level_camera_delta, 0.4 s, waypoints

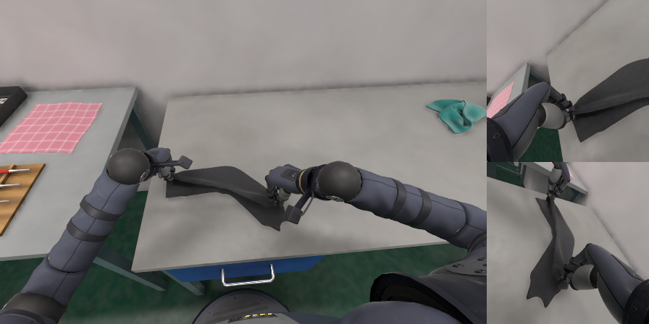R 87 517 280, -3 100 2, -68 -3 73, 0, tips 15 43 124, 22 51 126, 4 49 126, -13 47 122, -27 49 109. L -220 522 359, -1 100 3, 11 4 -99, 0, tips 15 -40 125, 22 -54 126, 3 -50 126, -13 -47 122, -27 -49 109. Base. Head -12 52. Camera 1374, 0 79 62, 100 0 0

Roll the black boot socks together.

R513499523501506500500t507542473i496474486m502485491r500500500l500500500 L516500537501505500501t507455471i496528485m503514492r500500500l500500500 B474499530 E500500
